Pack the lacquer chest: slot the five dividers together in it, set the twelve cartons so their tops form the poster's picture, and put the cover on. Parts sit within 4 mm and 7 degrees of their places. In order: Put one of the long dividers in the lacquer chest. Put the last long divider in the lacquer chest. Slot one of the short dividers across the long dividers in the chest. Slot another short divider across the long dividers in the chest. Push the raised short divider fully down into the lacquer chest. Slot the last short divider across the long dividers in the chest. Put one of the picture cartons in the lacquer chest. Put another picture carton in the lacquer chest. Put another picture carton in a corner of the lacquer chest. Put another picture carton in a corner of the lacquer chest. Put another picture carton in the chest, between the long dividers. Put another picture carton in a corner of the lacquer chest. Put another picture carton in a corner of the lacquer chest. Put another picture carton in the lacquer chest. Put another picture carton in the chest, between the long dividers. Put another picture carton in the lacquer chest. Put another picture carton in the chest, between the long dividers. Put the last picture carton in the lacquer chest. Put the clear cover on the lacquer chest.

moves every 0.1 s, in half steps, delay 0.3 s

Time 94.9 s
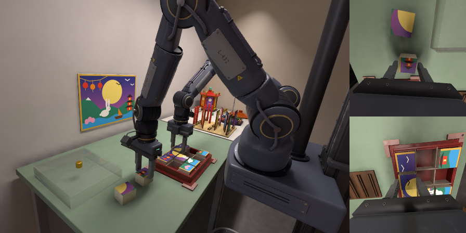C516 R511591427500600500585500448045e556477461 L480593380500600500421500561053e503465349

hold
hold
hold
R502500500500500500508 L502498500500500500497
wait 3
L504498501500500502497
hold
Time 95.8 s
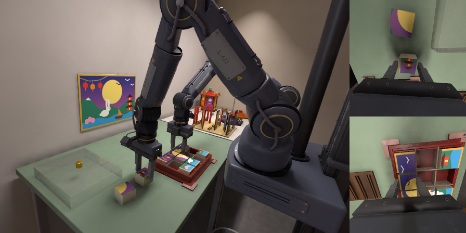C516 R511591427500600500585500448048e555477461 L480593380500600500421500561053e503466349

L502498500500500500497
hold
hold
L502500500500500500497
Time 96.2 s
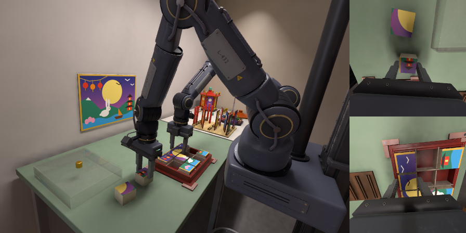C516 R511591427500600500585500448053e555477461 L481593380499600500421500561046e503465349

R502494500 L504494501
R502484500 L504486501
R499468504500498502500 L509468507500494500500
R496450512500496502500 L518448519500484500500
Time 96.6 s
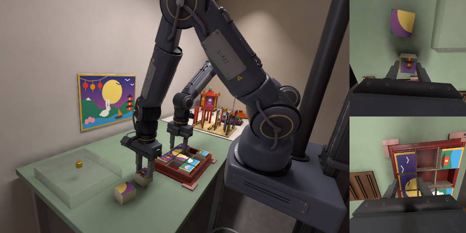C516 R511591427500600500585500448053e555477461 L480593380500600500421500561045e503466349

R486450528500490500500 L531434535500468502500
R471464550500482500500 L549434551500452500500
R456482571500472500500 L562446565500440500500
R443490587500466500500 L570464574500432500500
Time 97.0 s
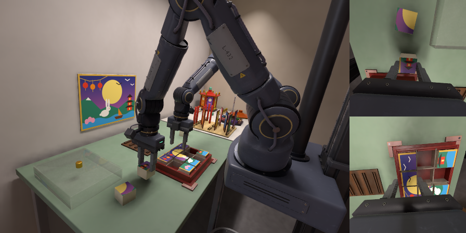C516 R510583429500600500587500451053e559473464 L484583383499600500414500551045e510459349

R440498595500464500500 L574482577500428500500
R440500597502464500500 L576492579500426500500
R438500596502462502500 L578498580500424500500
R440500595500462502500 L576500577500424500500
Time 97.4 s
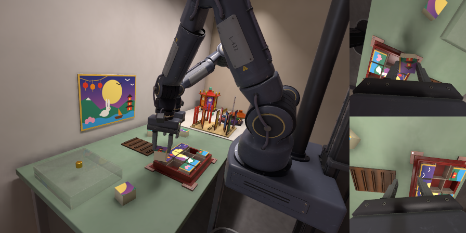C516 R499580446500600500596499471053e559480473 L497575398499600500400499507045e518452358

R438502596500462502500 L578504580500424500500
R438506594500464500500 L574508579502426500500
R439510592502464500500 L572510575502428500500
R443514587502466502500 L565512568502434500500
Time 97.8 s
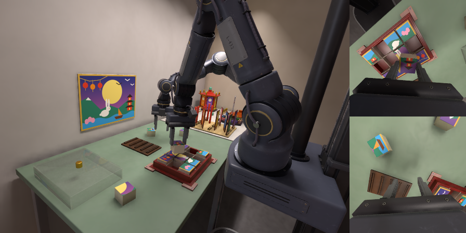C516 R486581466500600499600500498053e557491480 L513576414499600499411499455045e524451374

R456512569502472502500 L553510554500448498500
R472508544502482502500 L535508535500464498500
R485502522502490502500 L520504519502480500500
R495500509 L509500505
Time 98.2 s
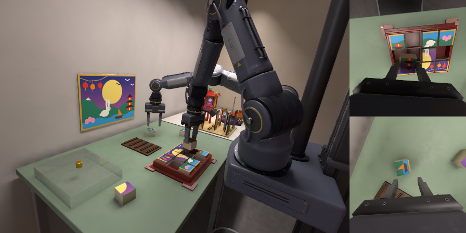C516 R475584484500600499598500521053e550506478 L526578428499600499440499420045e534452390

R500498502500498500500
L500498500
hold
hold
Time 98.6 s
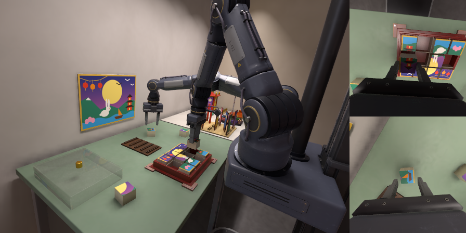C516 R472584488500600500597500525053e549510477 L529579431499600500448500415045e536452393

hold
hold
R501498496
hold
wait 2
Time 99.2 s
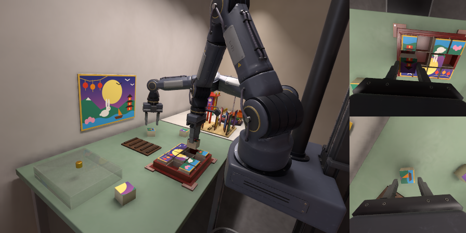C516 R472584488500600500597500526053e549511476 L529579431499600500448500415045e536452392

R502506498 L502512500
R502512498 L502524500
R504518501 L502526500
R504520501 L502520500500498500500
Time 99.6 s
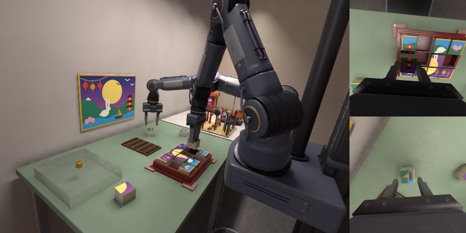C516 R472584487500600500597500526053e548511476 L529580431499600500448500415045e536452393

R502520498 L502516498
R502520498 L502516498
R502518498 L502520498
R502516500 L502526498
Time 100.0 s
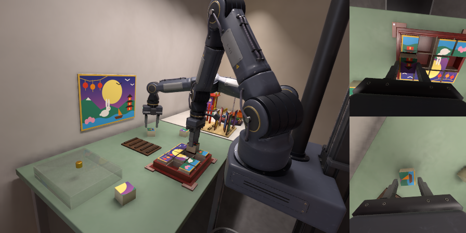C516 R472589487500600500597500526053e548514476 L529584431500600500448500414045e535455397

R502512500 L500526500
L500522498
R504502499 L502512498
L502504498
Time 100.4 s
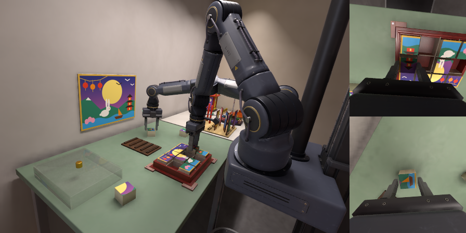C516 R472593488500600500597500526053e548516475 L529590431500600500448500414045e534458402

hold
hold
R502498498500500500497 L500500500500500500508
hold
L502500498
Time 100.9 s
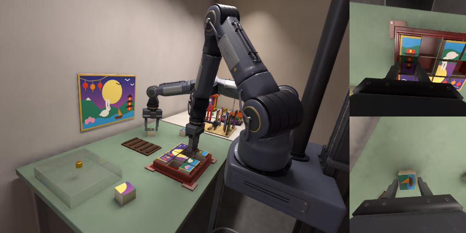C516 R472593488500600500597500526053e548516476 L529591431500600500448500414045e534459403

hold
hold
R502498498500500500497
hold
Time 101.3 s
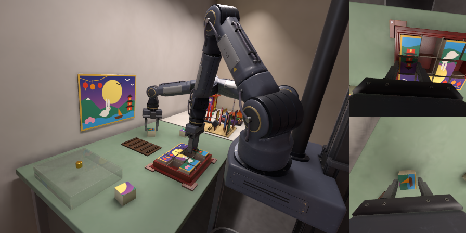C516 R472593487500600500597500526050e548516475 L529591431500600500448500414053e534460403

R502498498500500500497
hold
hold
R502494498502500500497 L500494500
R502484498 L500484500
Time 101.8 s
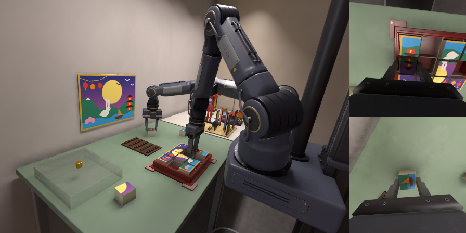C516 R472593487500600500597500526046e548516475 L529591431500600500448500414053e534460403

R507466491500504500500 L499468496
R519444480500506500500 L495454489500502500500
R534432462500512502500e532420533 L483452475
R550432442500518502500e542408534 L468464455500504500500
R563444426498522500500 L451480435500504500500
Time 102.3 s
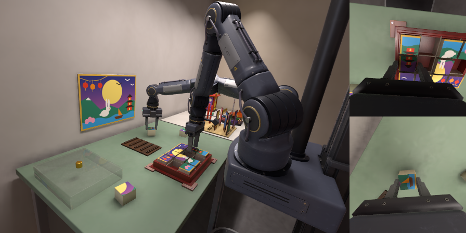C516 R473589486500600500597500524045e549509477 L528587431500600500448500414053e535456398

R570464417500524498500 L439492419500506500500
R575482412500528498500 L432498412500506500500
R575494412498528500500 L432498410500506500500
R573498413498526500500 L432498412500506500500
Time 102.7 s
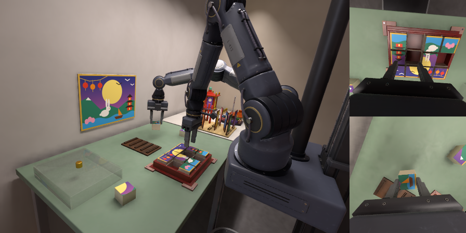C516 R483576474499600500599501511045e558490482 L520580421500600500446500416053e529452385

R575500414498526500500 L432500410500506500500
R575498412500526498500 L432500410500506502500
R572498415500526498500 L432498412500506502500
R573498413498528500500 L432498412498506500500
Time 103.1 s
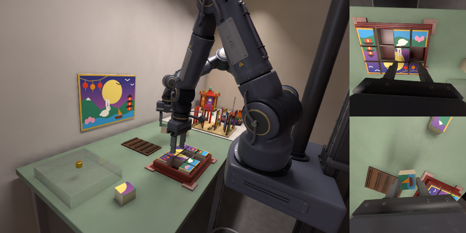C516 R498575456499600500600501492045e564478479 L506580402500600501442501419053e521451369

R575500414498528500500e509466465 L430500411498506500500
R572502415500526500500 L433502414500508502500
R574506416500526500500 L432506412500506502500
R570510421498526500500 L437510416500506500500
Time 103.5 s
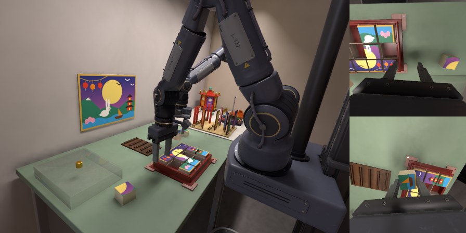C516 R513575438499600500596501473045e567469471 L491581383501600500438500421053e516453356

R563512428498524498500 L442512423500506500500
R553512441500520498500 L454512439
R538508461500512500500 L467508459500504502500
R521502479498506500500 L483502477
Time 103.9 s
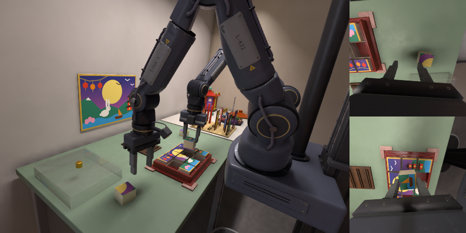C516 R527577421499600500589501455045e567463459 L476582366500600501435501424053e512457346

R509500493
hold
hold
hold
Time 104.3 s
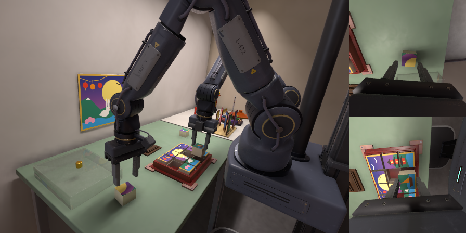C516 R534578413500600500585500448045e566462455 L470584357500600501433500426053e510459343

hold
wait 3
R504512503 L504504503
R504524503 L502510500
R504526501 L502516500
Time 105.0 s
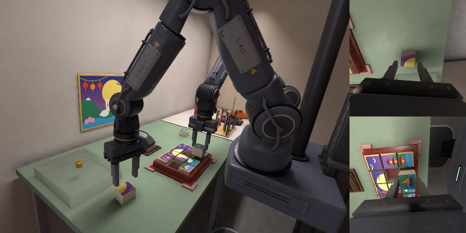C516 R533579413500600499585499448045e566462455 L470584358500600500433500426053e510459343

R502522500 L500518498
R502518500 L502518500
R502516500 L502516500
R502520500 L502514500
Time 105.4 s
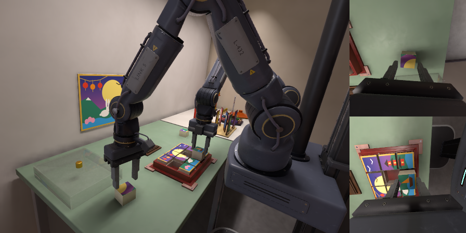C516 R534583413500600499586499448045e563464453 L470587358500600500433500426053e508461343

R502524500 L502512500
R504526501 L504508501
R504522501 L504504501
R502514500
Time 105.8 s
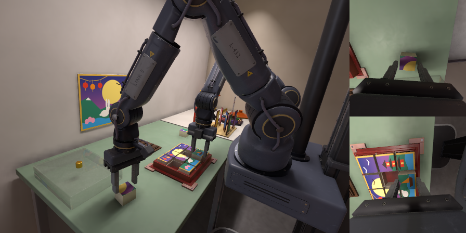C516 R534588413500600499585499448045e561467452 L470591358500600500433500426053e505463344

R502504500 L502500500
hold
hold
R502500500502500502508 L502498502500500500497
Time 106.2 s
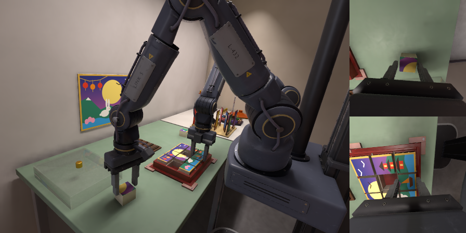C516 R534591413500600499585500448045e559468450 L470592357500600500433500426053e505464344

hold
R502500500500500500500
hold
hold
L502496498500500502497
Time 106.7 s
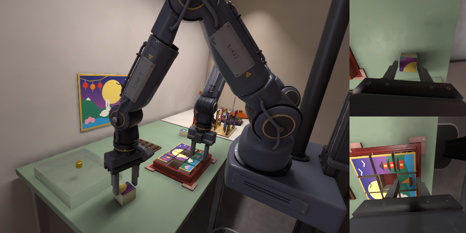C516 R534591413499600500586501448046e559468450 L470592358500600500433500426053e505464344

hold
L502498500500500500497
hold
hold
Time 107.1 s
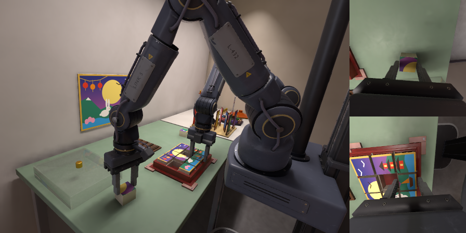C516 R534591413500600500585500448053e559468450 L470592358500600500433500426047e505464344

R502496500 L504498501500500500497
R502488500 L504490501
R504476503 L506478503
R503460508 L512458514
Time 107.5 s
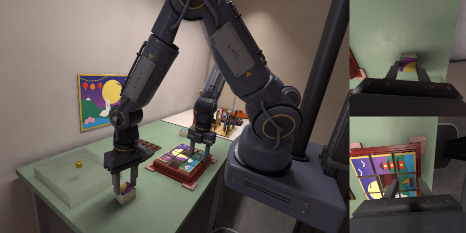C516 R534591413500600500586500448053e559468450 L470591358500600500433500426045e505464344

R499450522 L523442525500498500500
R495456548 L538432546500496500500
R494474574 L554436562498494500500
R490488598 L564452576498494500500
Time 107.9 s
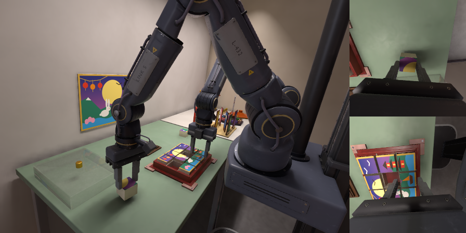C516 R533584415500600500586500448053e564464454 L472584360500600500433500425045e511459344

R487496607 L568472580500494500500
R486500617 L571488583500492500500e518486527
R486500615 L569496582500492500500e511492534
R486498615502498500500 L571498583500492500500
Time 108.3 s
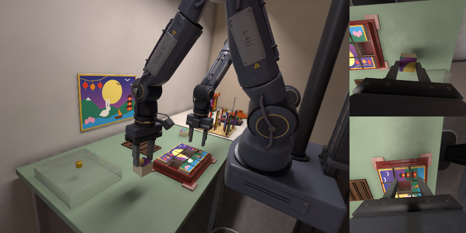C516 R531580433500600500585500448053e570463467 L484574375500600500437500423045e520451349

R486498613 L569498582502494500500
R486500615 L569500582502494500500
R486502613 L569502582500492498500
R488504615 L571504583500492498500
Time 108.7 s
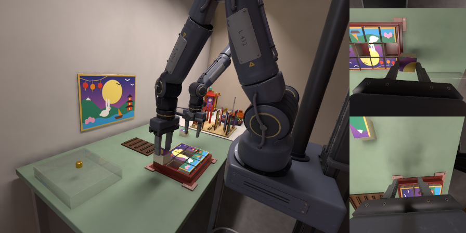C516 R528580458500600500586500449053e577465481 L498574392499600500441499419045e523449357

R486508611 L568508580500494500500
R487512607500498500500 L566512576502494500500
R489512593 L556512564502494500500
R492510570 L542510546
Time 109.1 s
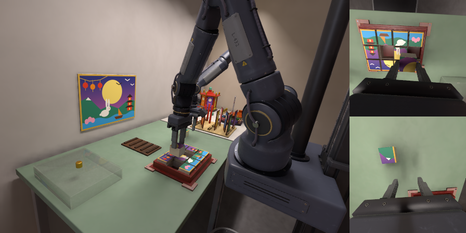C516 R525582482500600500586500449053e583470491 L513575409499600499445499417045e526449371

R494506542 L524506528500498500500
R498502518 L512502512
hold
hold
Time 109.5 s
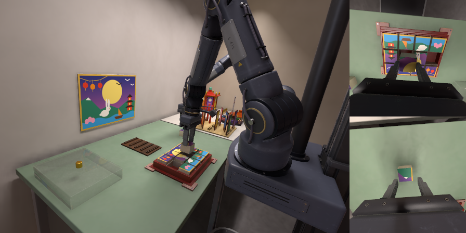C516 R523584497500600499587499450053e584476497 L522577420499600500447499415045e530450382

L500498498
R500498498
hold
R500498498 L500498498
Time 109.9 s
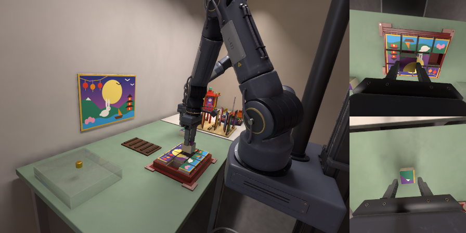C516 R523584498500600500587500450053e584476497 L522577420499600500448499415045e530450382

R499498496e501506506 L499500496
hold
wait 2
R502504498 L502510500
R502512498 L502522500
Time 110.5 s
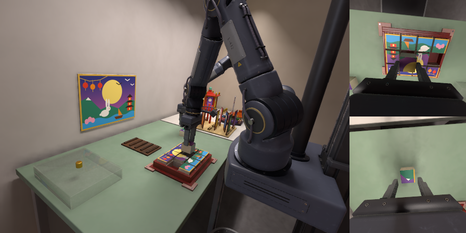C516 R523584497500600500587500450053e584476497 L522577420499600500448499415045e529450382

R502518500 L500526500
R502518500 L500522498
R502516498 L502516498
R503518496 L502516498
R500516498 L500518498
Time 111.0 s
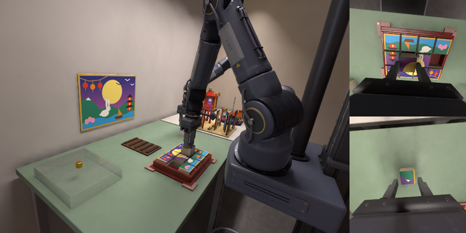C516 R523587498500600500586500450053e583478498 L522582420499600500448499415045e528453387

R500514500 L500522498
R500508500 L502522498
R502504498 L502518500
R502502498
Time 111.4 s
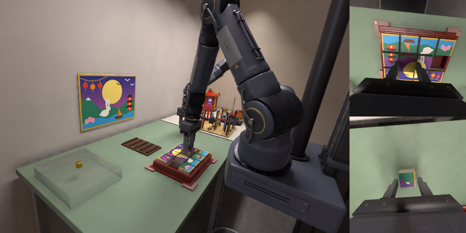C516 R523591497500600500587500450053e582480498 L522586420499600500448499415045e527455390

L500502498
hold
hold
R500498498500500500497 L502498498500498500508
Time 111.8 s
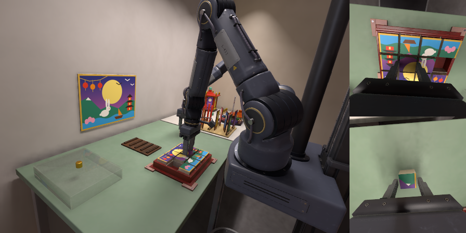C516 R523592498500600500587500450053e581481498 L522589420499600500448499415045e527457393

hold
hold
hold
R502498498500500500497
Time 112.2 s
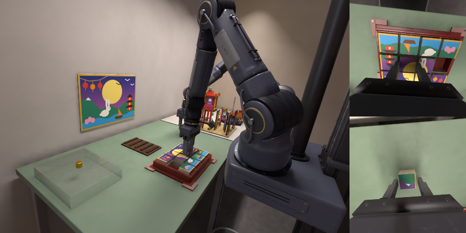C516 R523592498500600500587500450053e581481498 L522589420499600500448499414045e527457393

hold
R502498498500500500497
hold
R500496498
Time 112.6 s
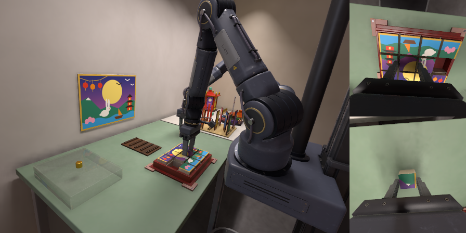C516 R523592497500600500587500450047e581481499 L522589420499600500448499414053e527457393

R500490498502500502497 L500490498
R501478496502502502500 L500476498
R500460486500506500500 L495456495
R496444469500514500500 L483442492502502500497
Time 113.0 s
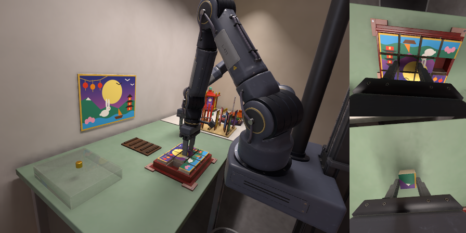C516 R523591497500600500587500450045e582480498 L522588420499600500448499414053e527456392

R494436445500524500500 L460442480
R491438422500534500500 L438452469500500500500
R487450405500542500500 L415468460
R486470397500546500500 L401486454500500500497
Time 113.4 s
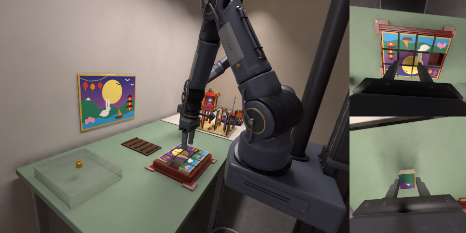C516 R522583494499600500583501444045e583475496 L520579419499600501448500415053e528452384

R487486393498548500500 L398496451500500500500
R488494395498548500500 L400500452500500500497
R490498396500548498500 L399500454
R489500393500548500500 L397500453500500502497
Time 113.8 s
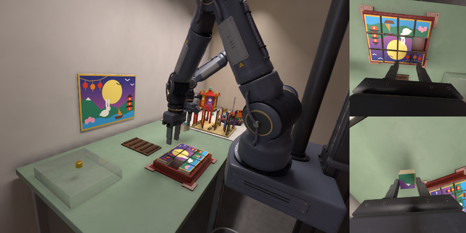C516 R519574471499600500558501419045e579465482 L498574409500600501448500415047e521452369

R488500395500548500500 L399498454
R489498393498548500500 L397498453500500500497
R487498393498548500500 L397500453
R488498395500548500500 L396500453500500502497
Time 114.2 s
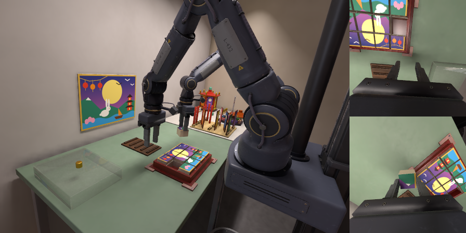C516 R516574449500600500528500404045e571463469 L477574400500600501448500415041e513456363

R488500395500550500500 L397500453
R488502395500548502500 L399500454500500502497
R488504395500548502500 L399502454
R488508397500548500500e478516424 L399506454
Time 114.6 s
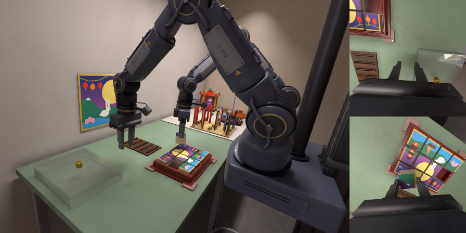C516 R513574427501600500493500400045e565462453 L455574390500600500448500415035e505463359

R491510408498544500500e479522434 L407510459
R493512418498538500500 L414514462
R496508443500526502500 L441510474
R499506465500516502500 L466504485500500502497
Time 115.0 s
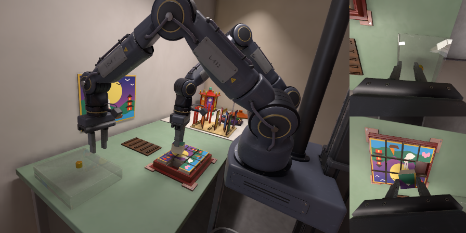C516 R510576406500600500460500408045e561465436 L434576381500600500448500415032e495474357

R500500484 L485500494500500502497
hold
R502498500500500500500 L502498500
hold
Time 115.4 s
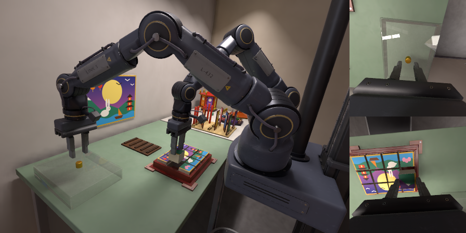C516 R509578397500600500448500415045e559467429 L424578377500600500448500415030e491482356

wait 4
R504498503 L504496503
hold
L504496503
hold
hold
